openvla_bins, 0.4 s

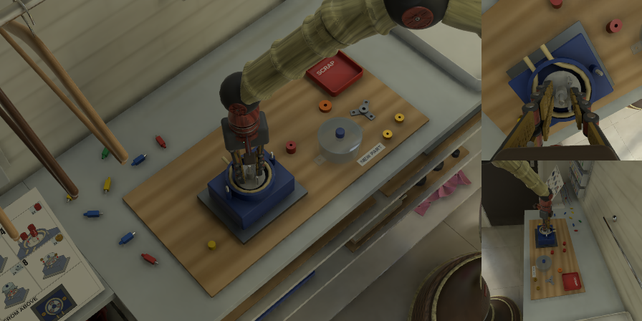R 20 20 1694, 7 54 84, 98 -18 3, 27. Camera 1563, -7 -54 -84

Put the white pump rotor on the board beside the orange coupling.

128 128 128 128 128 128 20
